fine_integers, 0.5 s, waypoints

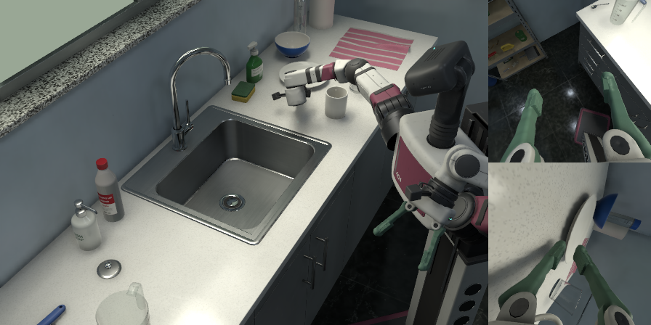R 144 -779 948, -38 -82 -42, -18 -38 91, 16. L 299 296 1258, 61 23 -76, 45 -89 9, 100. Camera 780 993 2163, -17 -75 -64, -97 25 -3
14421,-77866,94798,19687,-4341,-2711,1584,29914,29581,125768,-27869,-7071,-10631,10000

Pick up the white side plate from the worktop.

13406,-80319,93267,19691,-4342,-2721,1584,29977,29635,125735,-27873,-7072,-10628,10000
